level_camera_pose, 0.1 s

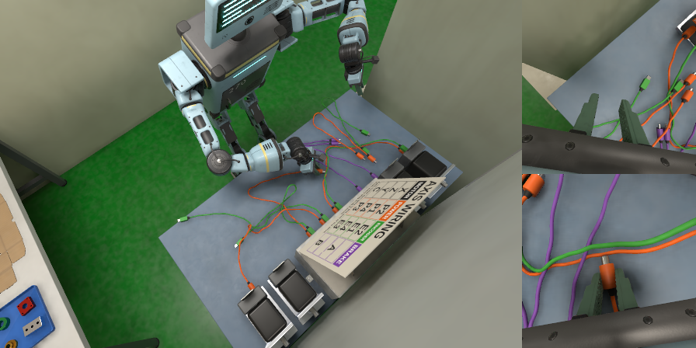R 178 1179 576, 50 86 -7, -14 0 -99, 19. L 381 1027 902, 41 91 -11, -25 0 -97, 31. Base. Camera 1198, -6 90 43, 100 7 0
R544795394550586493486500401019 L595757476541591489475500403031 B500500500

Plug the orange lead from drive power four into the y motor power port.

R541789394550586493485500401000
